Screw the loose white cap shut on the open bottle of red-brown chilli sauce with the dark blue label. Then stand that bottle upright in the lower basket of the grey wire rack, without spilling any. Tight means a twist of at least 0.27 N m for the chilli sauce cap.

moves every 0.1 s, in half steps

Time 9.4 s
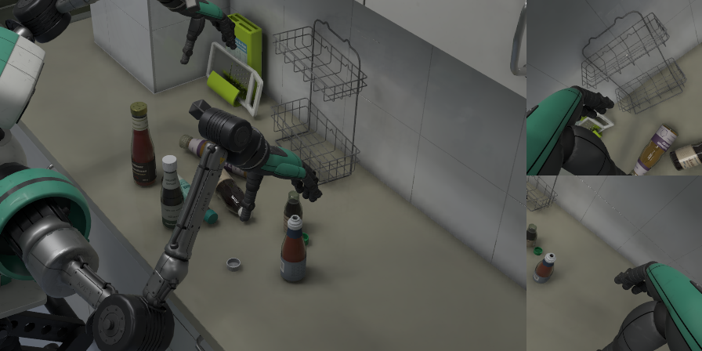C538 R508736530499600500581501559096t515488623i521606624m504606625r487607622l472604602e455752475 L475735655501600500419500441096t515512623i521394624m504394625r487393622l472396602e385724673

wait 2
Ri501500500r500489501l500498501
Ri502500500m501500500r500458494l502476507
Rm502500500r502436467l506446496
Rm502500500r503447447l507438468
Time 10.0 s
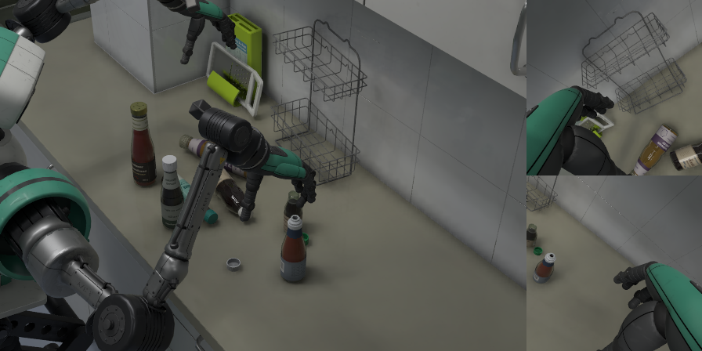C538 R508736530499600500581501559096t515488623i523605624m505606625r488565615l474579609e455752475 L475735655501600500419500441096t515512623i521394624m504394625r487393622l472396602e385724673

Ri501500500r502475452l504460454
hold
Rl501500485
Rr500500498l501500497
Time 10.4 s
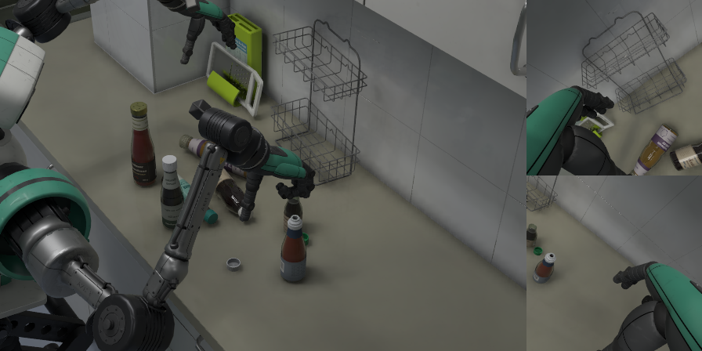C538 R508736530499600500581501559096t515488623i524605624m506606625r490540567l478539564e455752475 L475735655501600500419500441096t515512623i521394624m504394625r487393622l472396602e385724673

Rl501500498
Li501500500r500511501l500502501
Rl500500498 Li502500500m501500500r500542494l502524507
Rl500500498 Lm502500500r502564467l506554496
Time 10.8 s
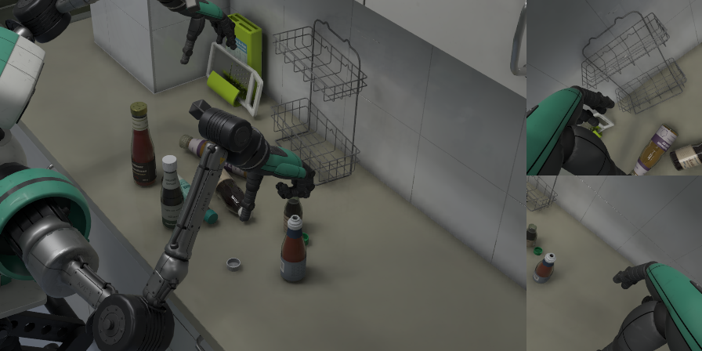C538 R508736530499600500581501559096t515488623i524605624m506606625r490540567l479539561e455752475 L475735655501600500419500441096t515512623i522395624m504394625r487420621l473409608e385724673

Li502500500r503553447l507562468
Lr502525453l504540454
Lr501504475l502513464
hold
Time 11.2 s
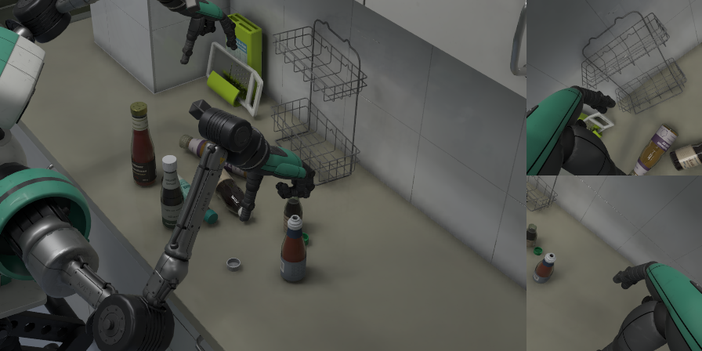C538 R508736530499600500581501559096t515488623i524605624m506606625r490540567l478539560e455752475 L475735655501600500419500441096t515512623i524395624m506394625r490460568l478461564e385724673

Ri500498501 Li500502501r500500497l501499494
R495512512500496500500t500506501i500491501m500494500 L500502496494498501500t500494501i500509501m500506500
R490530532500490500500t500511501i500486501m500488500 L500504487484492504500t500489501i500514501m500512500l500500497
R483550554500484500500t500511501i500488500m500488500 L502510478475488504500t500489501i500512500m500512500
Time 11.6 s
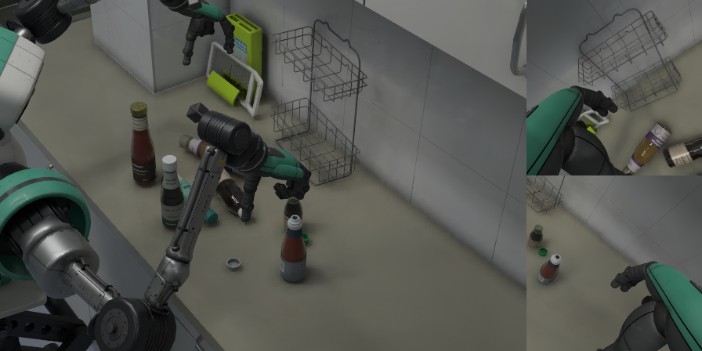C538 R507740534499600500578501562085t515496624i524594626m506598625r490540567l478539560e456754475 L475735653499600493421495439085t515504624i524406626m506402625r490460566l479461560e385725672

R480562565500480500500t500512500i500490499m500488500 L503512471469484505500t500488500i500510499m500512500
R477568573500478500500t500513500i500489500m500488500 L503514471465482507500t500487500i500511500m500512500
R476568576500478500500t500513500i500488500m500488500 L502512470463482508500t500487500i500512500m500512500
R475570577500478500500t500512500i500494500m500488500 L499514469463482508500t500487500i500506500m500512500
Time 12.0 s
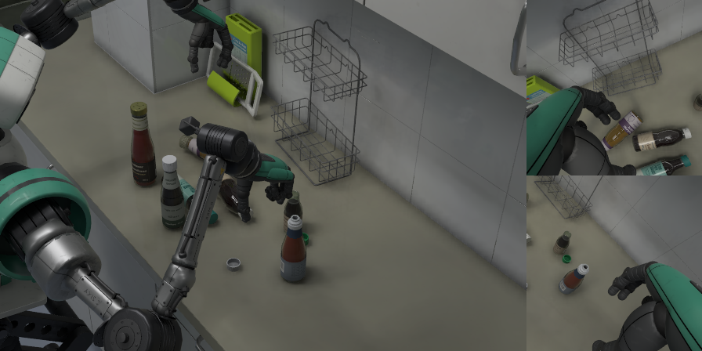C538 R502754548499600499568501573057t515510624i524581625m506584625r490540567l478539560e457762477 L475738646497595469430476433057t515490624i524419625m506416625r490460566l478461560e389727671

R474570575502478499500t500505500i500495500m500495500 L499514469463482508500t500495500i500505500m500505500
R475570577502478499500t500503500m500495500 L499516469465484507500t500497500i500503500m500505500
R476570576502476499500t500499500i500499500m500499500 L502516470464484505500t500497500
R476570576500476500500t500509499i500496500m500494499r500501498l501500498 L501516468463482506500t500491499i500504500m500506499r500500499l501500499
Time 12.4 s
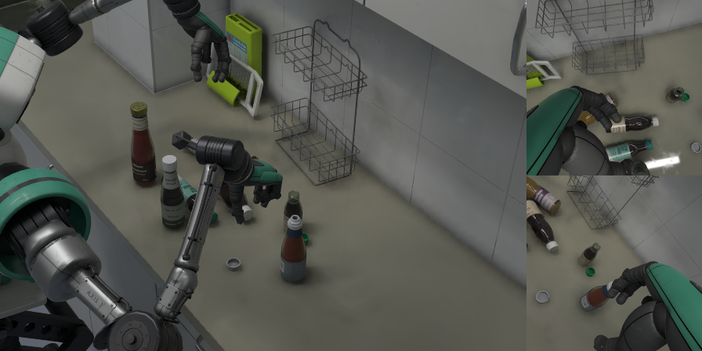C538 R497766562500600499557501582049t515514624i524578625m506578625r490540567l478539560e458766479 L475741640498586448438459433047t515485624i524423625m506422625r490460566l478461560e391732672

R476570576500478500500t500502500i500499500m500499500r500500499l501500499 L499514469463482508500t500499500i500501500m501501500r500499500l501500500
R475572574502478499500t500506500i500496500m500496500r500500499 L499514469463482508500t500494499i500504499m500504499r500500499l500500499
R479574572503478501500t500497500i500501500m500502500r500500501e518520522 L499516469463482508500t500503500i500499500m500499500r500500501l500500501e497528511
R481574564503482501500t500498500 L499516469465484507500l500499500
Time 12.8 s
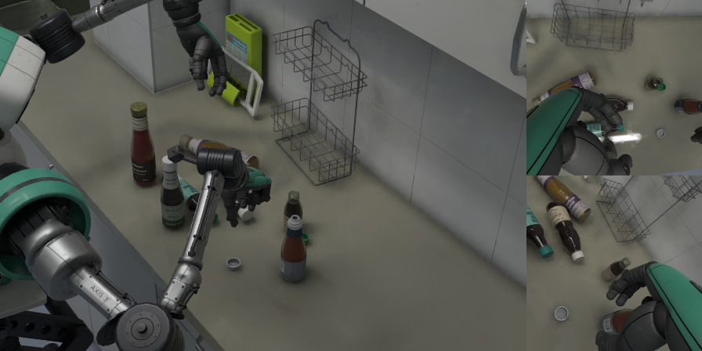C538 R492781576500600499543501590041t515519624i524575625m506575625r490540565l479539559e460765480 L476743633502569428449439440039t515480624i524426625m506426625r490460566l479461559e391738673

R485576553502486499500 L500516470467484506500l501500500
R491574534502490499500 L500514473469486505500
R495570516 L498512474473488505500
R499560503500498500500 L497510477478490505500
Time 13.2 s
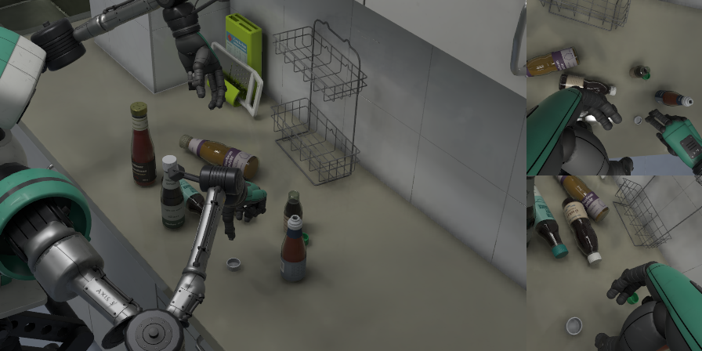C538 R490796584499600500536500593045t515517624i524577625m506577625r490540566l479539559e461773484 L476746627507553415457425450044t515483624i524424625m506424625r490460567l479461560e390744675

R499552498 L500508482481490503500
R500534500 L501504488488494502500
L500502496
R500502500
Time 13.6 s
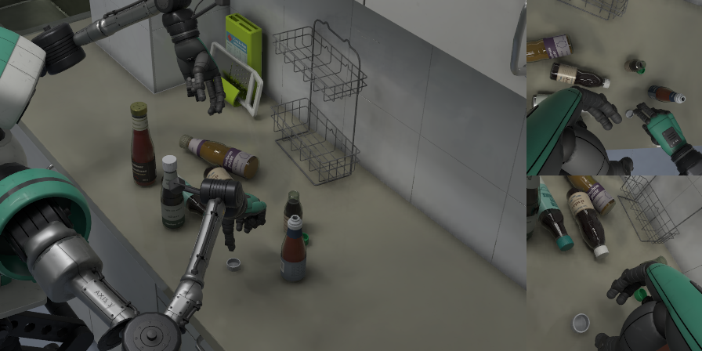C538 R490804584499600500536500593045t515517624i524577625m506577625r490540566l479539559e459774482 L476746624510545411461420455044t515483624i524424625m506424625r490460567l479461560e390747676

hold
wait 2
R498502501t500501500
R494524501i500499500
R487546500t501509499i500496499m500497499r500500499l500500499
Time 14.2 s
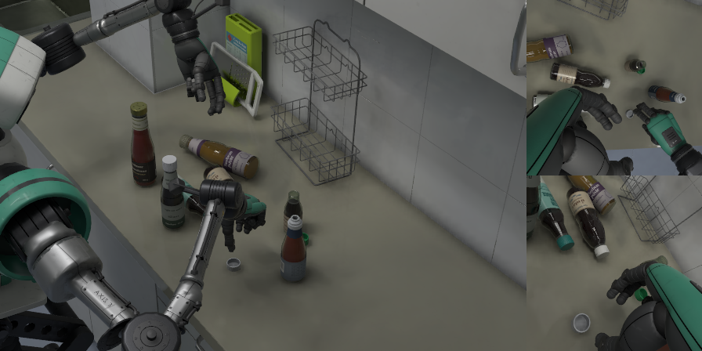C538 R490804584500600500536500593045t515517624i524577625m506577625r490540566l479539559e459774482 L476747624510545411461420455044t515483624i524424625m506424625r490460567l479461560e390747676

R484560499t500502500i500498500m500498500r501500500l500500501
R488558499t500505500i500498500m500498500r500500499l500501500
R493552499t500513498i499493499m500493499r500501498l500501498
R497544499t500501500i500499500m501500500r499500500l501500500
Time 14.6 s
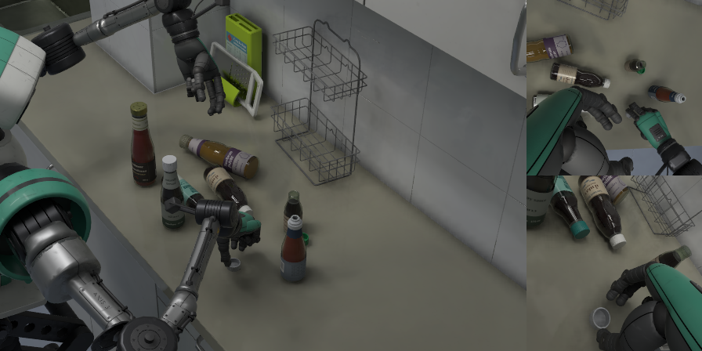C538 R487817584500600500536500593034t515524624i523573625m506574625r490540565l479540559e457775480 L476747624510545411461420455044t515483624i524424625m506424625r490460567l479461560e390747676

R498534501t500495501i500501501m500500501r500500501l500499501
R500526500i501504501l500500501
R500514500499500498500l500500501
hold
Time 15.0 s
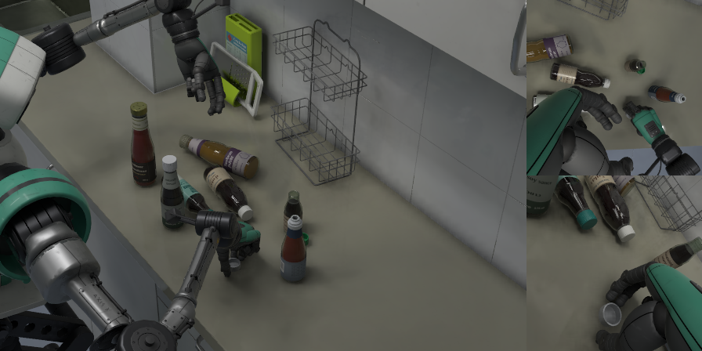C538 R487822584500600500536500593039t516520625i524574626m506574626r490540566l479539559e456776480 L476747624510545411461420455044t515483624i524424625m506424625r490460567l479461560e390747676

hold
Rt499504500i500497500m500497500
Rt499506500i500495500m500495500
Ri500495500m500495500
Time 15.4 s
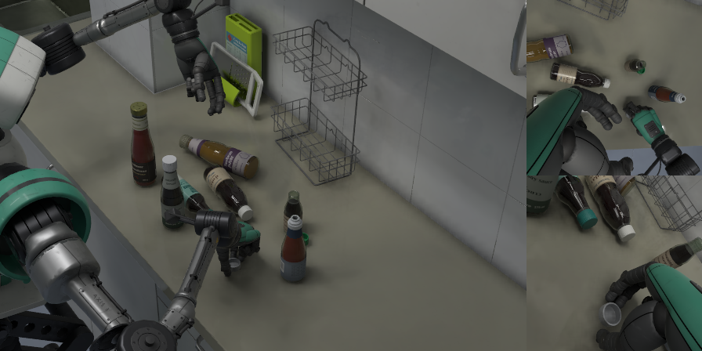C538 R487822584500600500536500593033t515523625i524571626m506571626r490540566l479539560e456777480 L476747624510545411461420455044t515483624i524424625m506424625r490460567l479461560e390747676

Rt500506500i500494500m500494500
Rt500506500i500495500m500494500
Rt500506500i500494500m500494500
Rt500507500i500494500m500494500
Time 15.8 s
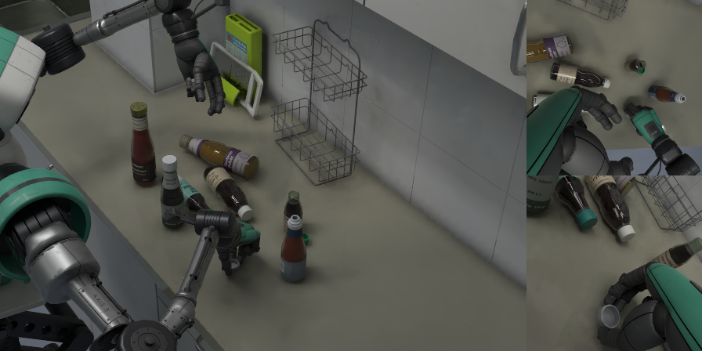C538 R487822584500600500536500593025t515525625i524566626m506566626r490540566l479539560e456776480 L476747624510545411461420455044t515483624i524424625m506424625r490460567l479461560e390747676

Rt500504499i500499500m500498499
Rt501509497i499498499m500497498r500500499l500500499
Rt501514496i499496498m500495497r500500497l500500497
Rt501516495i499494497m500494497l501500497
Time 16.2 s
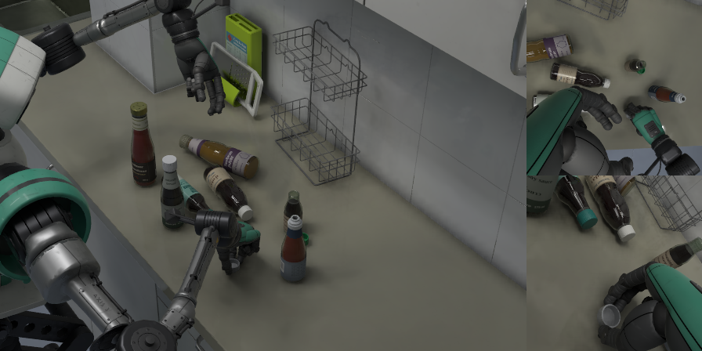C538 R487822584500600500536500593023t515527625i524565625m506565625r490540564l479539558e456777480 L476747624510545411461420455044t515483624i524424625m506424625r490460567l479461560e390747676

Rt501515496i499493498r500500497
R498498501m500493497r500500497l501501497 L500500500498500501500
R498480501m500493498 L498502496494496501500
R500458500r500500497 L498506492489494501500
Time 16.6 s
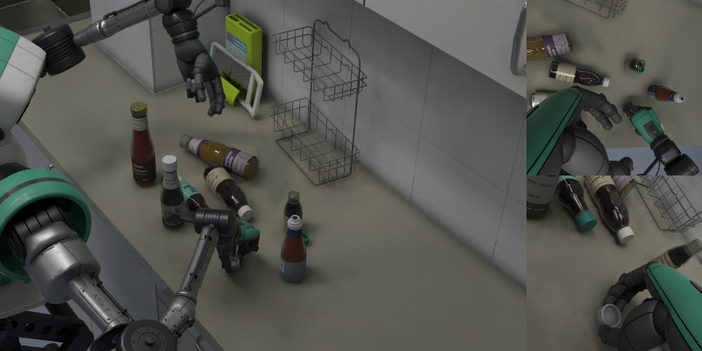C538 R487820584500600500536500593022t515528624i524565625m506565625r490540561l479540555e456776480 L476747623512543410462419456044t515483624i524424625m506424625r490460567l479461560e390748676

R500430500r500500497l500500498 L497508486482492500500
R498414501501502502500 L496510484480490501500
R498398501502502504500r500501497l500500498 L495510482479488502500
R500392500505502506500 L497510481477488503500
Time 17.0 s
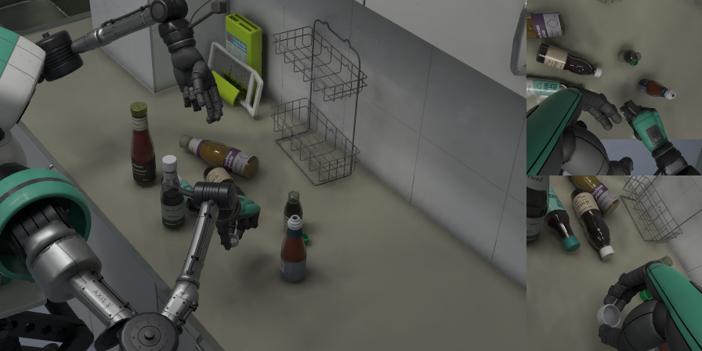C538 R487802584499600501537500593022t515528624i524565625m506565626r491541558l479540553e458772481 L476748620518530406465413465044t515483624i524424625m506424625r490460567l479461560e388753678

R501390497514504513500 L496512479476488501500
R500400496522506520500r499501499l500501499 L497512481476488501500
R500416496526506525500 L497510481477488503500
R501432497527506526500 L496510479477488503500
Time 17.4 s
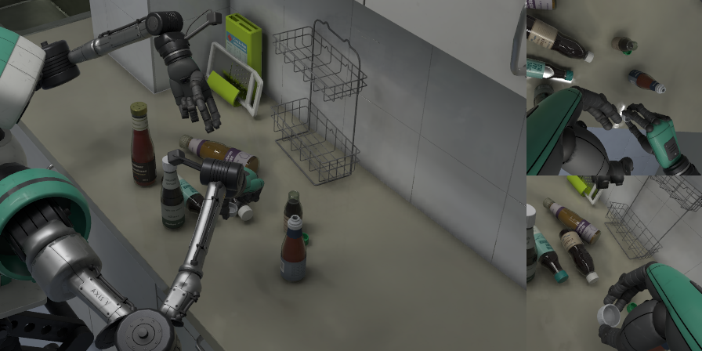C538 R486783584486598516541491591022t515528624i524565625m506565626r490542557l478541552e459769480 L476750616526515405469408477044t515483624i524424625m506424625r490460567l479461560e385760680

R503446496529508525500r500501499l500501499 L496512479476488501500
R503454496529508525500 L496512479476488501500
R503458496530508527500 L496512479477488503500
R503458496530508527500 L496512479477488503500
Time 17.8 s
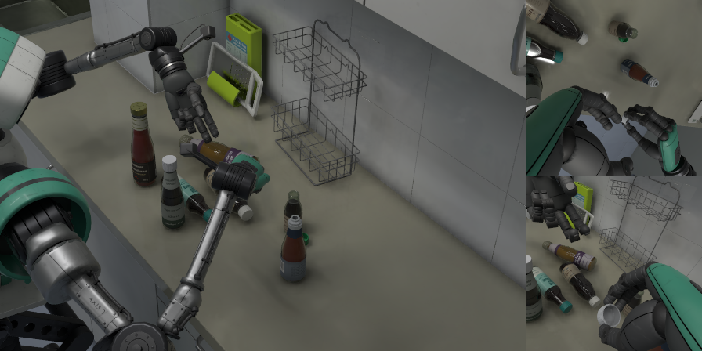C538 R487773585470588536549481585022t515528624i524565625m506565626r490542556l478542551e457776480 L475752612534500406472404490044t515483624i524424625m506424625r490460567l479461560e382767681

R502460495527508526500 L496512479476488501500e480526506
R500460496527508526500 L496510479476488501500e479526504
R500460496529508525500 L496510479479488502500
R500460496529508525500 L496512479479488502500
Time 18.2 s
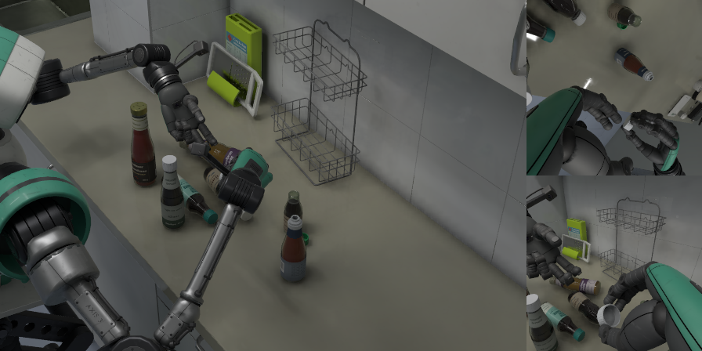C538 R486764584458572555558475578022t515528624i524565625m506565626r490542556l478542551e454784483 L475754608542485410473404503044t515483624i524424625m506424625r490460567l479461560e378772682

R501462497529508525500 L496512479479488502500
R501460497529508525500 L497510481479490502500
R501462497526508525500 L496508484483492502500
R499466498525506523500t502513497m500492497r500501500 L497508486485492501500
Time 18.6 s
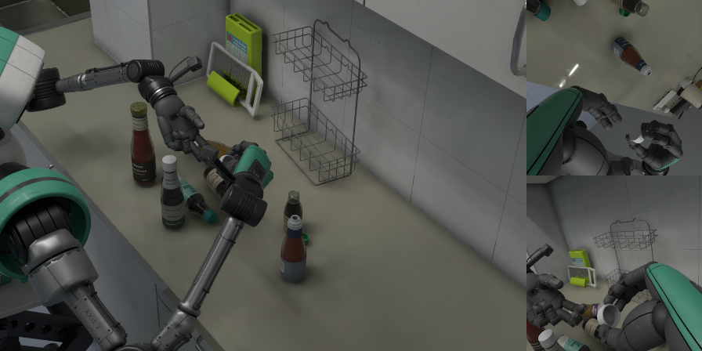C538 R486756584451552569567472569022t515528624i524565625m506565626r490542556l478542551e451792485 L475755604548474416474405514044t515483624i524424625m506424625r490460567l479461560e375777682

R499470498522506520500e488520506 L497506486485492501500
R499474498520504517500e488518504 L498506488487492500500
R499478498516504514500 L497504490489494501500
R498484501513504511500 L498506492491496500500
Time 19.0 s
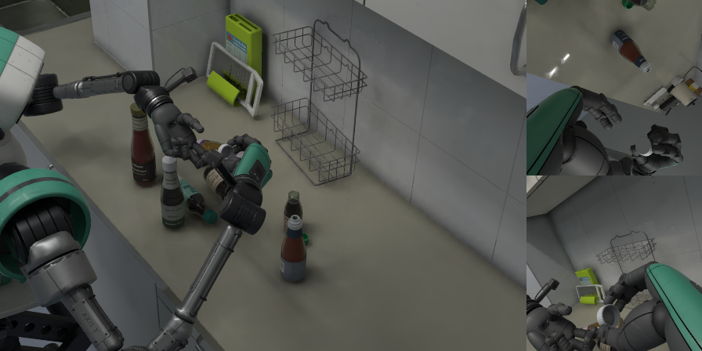C538 R486751584448538576572471563022t515527625i524564625m506565625r490543556l478542551e449796487 L475756602552468421474406521044t515483624i524424625m506424625r490460567l479461560e374781681

R498488501508502507500 L500502496494498501500
hold
hold
hold
L518486479t500498500i500502500m500501500
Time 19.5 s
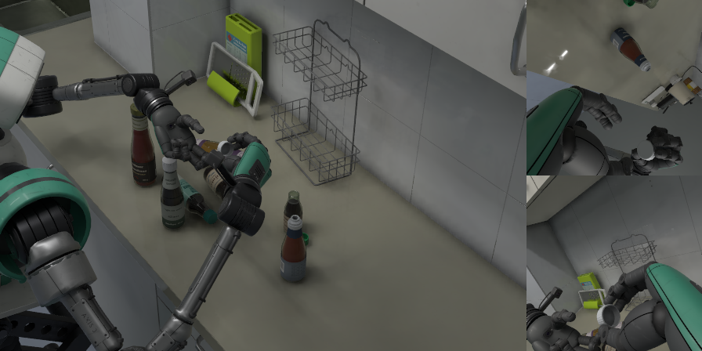C538 R486749584448534578573471562022t515527625i524564625m506565625r490543556l478542551e448797487 L475757602553466422474406523044t515483624i524424625m506424625r490460567l479461560e373782681

L537474458t500495500r500500499
L546470445502502499500t500498500
L541476449t500496500i500502500m500501500
L531480459t500501500i500501500
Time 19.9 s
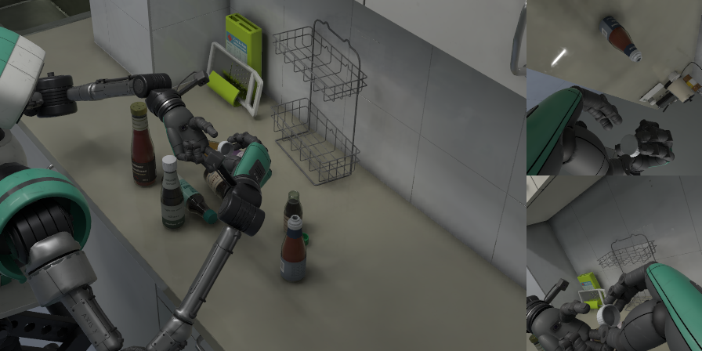C538 R486749584448534578573471562022t515527625i524564625m506565625r490543556l478542551e448797487 L483752593552466422474406523039t515480624i524426625m506425625r490460566l479461559e385778676

L522484468i500499500
L510490481i500499500
hold
hold
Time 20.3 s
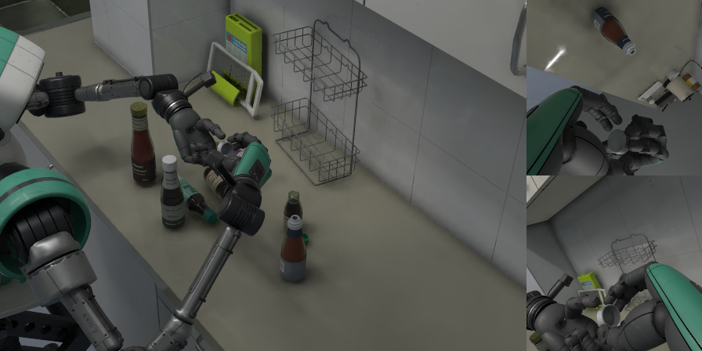C538 R486749584448534578573471562022t515527625i524564625m506565625r490543556l478542551e448797487 L486750588552466422474406523040t515480624i524426625m506426625r490460566l479461559e389776673

hold
Lt500496500i500505500m500504500
hold
Li500505500m500504500
Lt500497500i500505500m500504500
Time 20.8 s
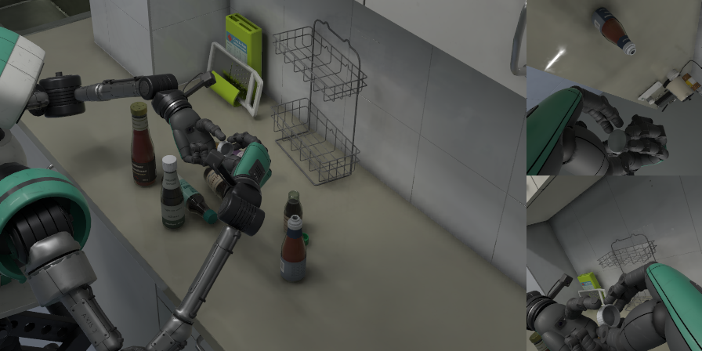C538 R486749584448534578573471562022t515527625i524564625m506565625r490543556l478542551e448797487 L486750588552466422474406523031t515477624i524431625m506430625r490460566l479461559e389776673

Lt500497500i500505500m500504500
Li500505500m500504500
Lt500497500i500505500m500504500
Lt500497500i500505500m500504500
Lt500501500i500500499m500504500
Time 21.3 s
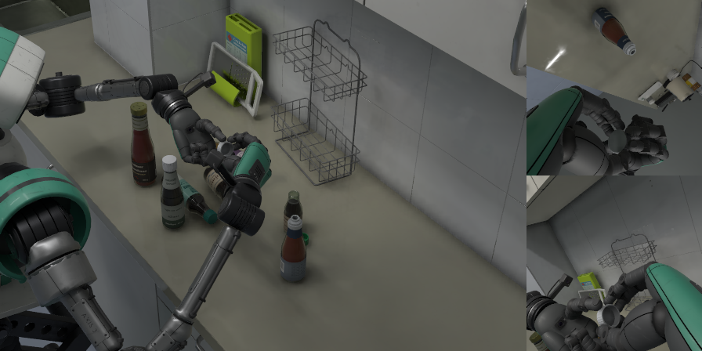C538 R486749584448534578573471562022t515527625i524564625m506565625r490543556l478542551e448797487 L486750588552466422474406523025t515475624i524436626m506435625r490460566l479461559e389776673

Lt500497500i499502499m501500500
Lt500492499i499504499m500502499r500499498l500500499
Lt501488497i499506498m500503498r500500497l500500497
Lt500491498i500505499
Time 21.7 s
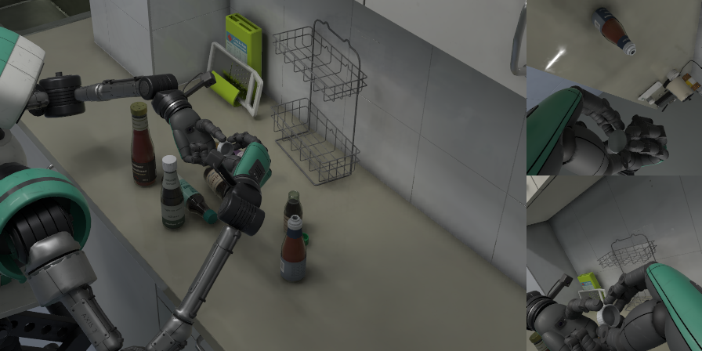C538 R486749584448534578573471562022t515527625i524564625m507565625r490543556l478542551e448797487 L486750588552466422474406523023t515474624i524436625m506435625r490460564l479461558e389776673

Lt500491498i499507499m500505499r500500497l501500497
Li499507499r500500497l501499497
Lm500505499
Lt501490498r500500497l500500498
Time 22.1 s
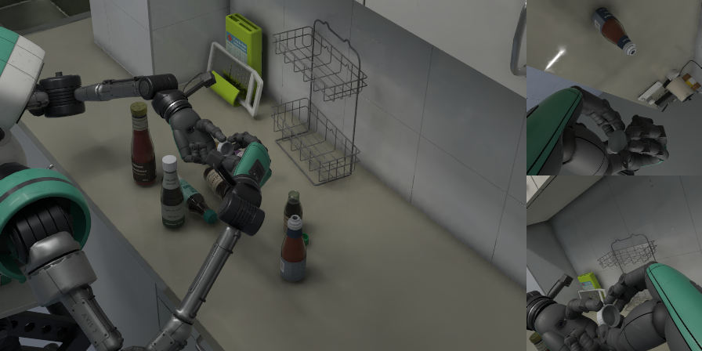C538 R486749584448534578573471562022t515527625i524564625m507564625r490543556l478542551e448797487 L486750588552466422474406523023t515474624i524437626m506436625r490460561l479460555e389776673

Rt501511498i499495499m499495498 Ll500500498
Rt500504499i500498499m500498499 Lt501489498r500499497l500500498
Rt500499500i500501500m500501500 Li499507498m500505498l500499498
Rt500499500
